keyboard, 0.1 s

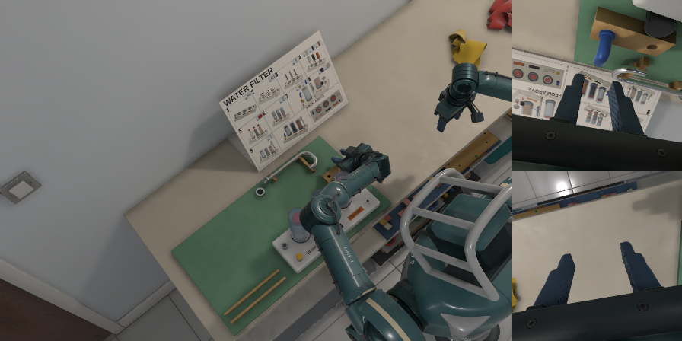R 392 1330 829, 0 100 0, -78 0 -62, 54. L 76 1483 821, -50 66 56, -75 0 -66, 30. Base. Camera 2393, -12 88 47, 99 13 0

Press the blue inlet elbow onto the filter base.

L> f10 x5
